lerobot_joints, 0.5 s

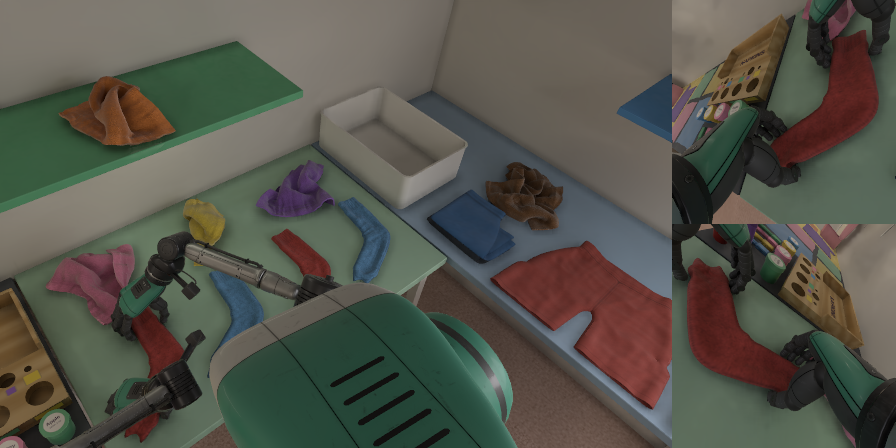R joints 71 1 -48 40 75 -72 -63, 614 40 15, 0 1 -100, 7 100 1, 59, tips 15 9 124, 21 83 126, 4 83 125, -13 84 122, -28 86 109. L joints 87 40 -103 121 39 -97 122, 442 126 14, 0 0 -100, -80 -60 0, 60, tips 15 -10 124, 21 -85 125, 4 -84 125, -12 -85 121, -28 -86 109. Torso joints 214. Base. Camera -60 179 1015, 48 -50 -72, -65 -76 9
{"right_j1.pos": 71.0, "right_j2.pos": 0.7, "right_j3.pos": -48.4, "right_j4.pos": 39.7, "right_j5.pos": 74.6, "right_j6.pos": -71.6, "right_j7.pos": -63.3, "right_grip.pos": 61, "right_thumb_x.pos": 14.8, "right_thumb_y.pos": 9.3, "right_thumb_z.pos": 124.5, "right_index_x.pos": 21.4, "right_index_y.pos": 82.9, "right_index_z.pos": 125.5, "right_middle_x.pos": 4.3, "right_middle_y.pos": 82.9, "right_middle_z.pos": 125.3, "right_ring_x.pos": -12.7, "right_ring_y.pos": 83.7, "right_ring_z.pos": 121.6, "right_little_x.pos": -27.5, "right_little_y.pos": 85.7, "right_little_z.pos": 109.1, "left_j1.pos": 86.7, "left_j2.pos": 40.4, "left_j3.pos": -102.9, "left_j4.pos": 121.4, "left_j5.pos": 39.3, "left_j6.pos": -97.3, "left_j7.pos": 122.4, "left_grip.pos": 62, "left_thumb_x.pos": 15.2, "left_thumb_y.pos": -9.8, "left_thumb_z.pos": 124.1, "left_index_x.pos": 20.8, "left_index_y.pos": -85.0, "left_index_z.pos": 125.3, "left_middle_x.pos": 4.2, "left_middle_y.pos": -83.8, "left_middle_z.pos": 124.9, "left_ring_x.pos": -12.1, "left_ring_y.pos": -84.6, "left_ring_z.pos": 121.5, "left_little_x.pos": -27.9, "left_little_y.pos": -86.3, "left_little_z.pos": 109.4, "t1.pos": 213.8, "forward.pos": 0.0, "left.pos": 0.0, "turn_left.pos": 0.0}

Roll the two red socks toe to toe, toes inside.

{"right_j1.pos": 71.0, "right_j2.pos": 0.7, "right_j3.pos": -48.4, "right_j4.pos": 39.5, "right_j5.pos": 74.7, "right_j6.pos": -71.6, "right_j7.pos": -63.5, "right_grip.pos": 38, "right_thumb_x.pos": 15.4, "right_thumb_y.pos": 25.4, "right_thumb_z.pos": 122.5, "right_index_x.pos": 20.9, "right_index_y.pos": 73.2, "right_index_z.pos": 124.6, "right_middle_x.pos": 4.3, "right_middle_y.pos": 76.4, "right_middle_z.pos": 124.3, "right_ring_x.pos": -12.7, "right_ring_y.pos": 74.2, "right_ring_z.pos": 121.6, "right_little_x.pos": -27.5, "right_little_y.pos": 76.0, "right_little_z.pos": 109.2, "left_j1.pos": 86.7, "left_j2.pos": 40.4, "left_j3.pos": -102.9, "left_j4.pos": 121.2, "left_j5.pos": 39.3, "left_j6.pos": -97.2, "left_j7.pos": 122.3, "left_grip.pos": 39, "left_thumb_x.pos": 15.2, "left_thumb_y.pos": -25.9, "left_thumb_z.pos": 123.1, "left_index_x.pos": 20.8, "left_index_y.pos": -75.7, "left_index_z.pos": 125.3, "left_middle_x.pos": 4.0, "left_middle_y.pos": -77.5, "left_middle_z.pos": 125.0, "left_ring_x.pos": -12.1, "left_ring_y.pos": -75.2, "left_ring_z.pos": 121.5, "left_little_x.pos": -27.9, "left_little_y.pos": -77.2, "left_little_z.pos": 109.4, "t1.pos": 213.7, "forward.pos": 0.1, "left.pos": 0.0, "turn_left.pos": 0.0}
